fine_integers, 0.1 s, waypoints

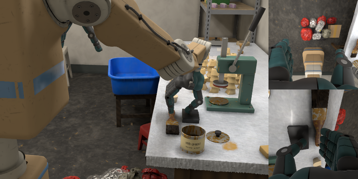R 609 -470 53, 7 24 -97, -1 97 24, 46, tips 0 -37 180, 43 35 183, 14 35 183, -14 35 183, -43 35 183. L 679 -6 288, 0 0 -100, 0 -100 0, 156, tips 0 97 180, 43 -93 183, 14 -93 183, -14 -93 183, -43 -93 183. Camera -605 -434 582, 93 13 -35, 13 -99 0
60890,-46963,5302,9,30448,3691,4619,0,-3696,18008,4273,3503,18335,1424,3503,18335,-1425,3503,18335,-4273,3503,18335,67856,-605,28762,-31387,-18,61,15640,0,9662,18023,4273,-9339,18343,1424,-9339,18343,-1424,-9339,18343,-4273,-9339,18343

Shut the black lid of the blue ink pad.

57245,-49957,6889,27,30392,4051,5228,0,-4191,18159,4273,3449,18326,1424,3449,18326,-1424,3449,18326,-4273,3449,18326,67943,-741,28789,-31400,-6,19,15640,0,9662,18022,4273,-9338,18343,1424,-9338,18343,-1425,-9338,18343,-4273,-9338,18343
